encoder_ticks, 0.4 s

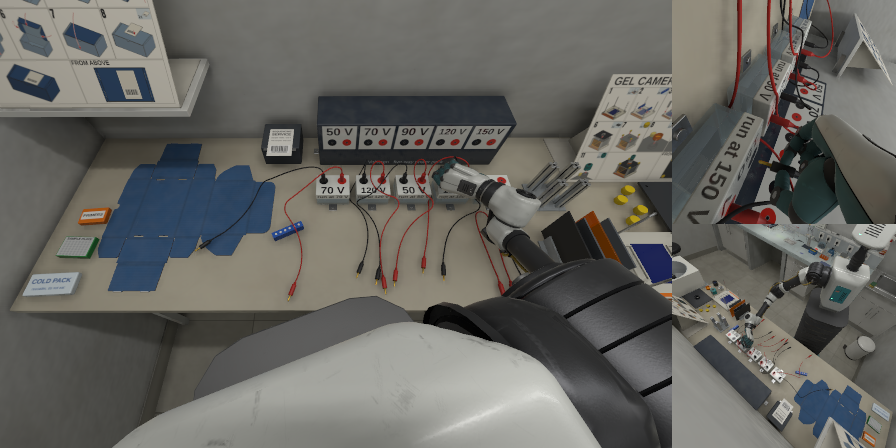R joints -15 45 69 -23 33 -14, 446 -507 93, 86 -35 -37, 39 92 4, 0, tips 18 35 106, 19 55 108, 6 46 62, -10 44 55, -22 42 50. Torso joints 428. Base. Head -20 60. Camera 54 -29 714, 46 -17 -87, -34 -94 0
1882,2557,2838,1792,2424,1887,0,18,35,106,19,55,108,6,46,62,-10,44,55,-22,42,50,428,0,0,2048,1820,2733

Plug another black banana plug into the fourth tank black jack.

1904,2535,2801,1769,2445,1883,1,20,49,99,22,40,98,6,46,61,-11,44,54,-22,42,50,429,0,0,2048,1820,2733
